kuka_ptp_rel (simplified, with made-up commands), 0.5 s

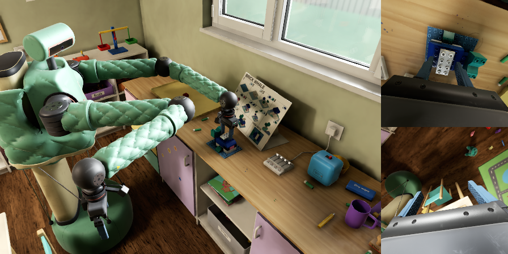R joints 95 13 77 123 80 97 43, 259 -764 958, 0 0 -100, 0 -100 0, 110. L joints 90 -3 -93 62 91 -87 -94, 861 -268 815, 0 0 -100, -36 93 0, 52. Torso joints 505. Camera 420 -1374 1712, 18 79 -58, 97 -24 -3

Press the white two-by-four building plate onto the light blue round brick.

R: PTP_REL {A1 0.02, A2 0.04, A3 0.00, A4 0.03, A5 0.01, A6 -0.01, A7 -0.07}
L: PTP_REL {A1 0.69, A2 0.13, A3 0.72, A4 0.29, A5 0.25, A6 -0.89, A7 0.15}
L: GRIP(51.7)
